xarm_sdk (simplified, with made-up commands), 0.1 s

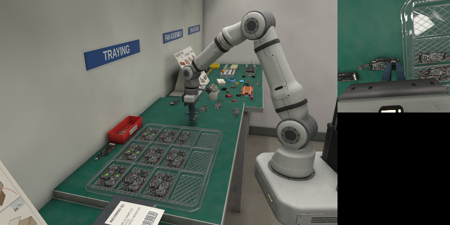R 417 -332 927, 0 0 -100, 32 95 0, 12. Base. Camera 490 873 1410, 3 -93 -35, -100 -2 -3
arm.set_servo_cartesian([416.8, -332.2, 927.1, -180.0, -0.2, 161.4])
arm.set_gripper_position(91)
base.move(0.0, 0.0, 0.0)

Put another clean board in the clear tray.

arm.set_servo_cartesian([426.7, -266.1, 926.9, -180.2, -0.3, 161.7])
arm.set_gripper_position(68)
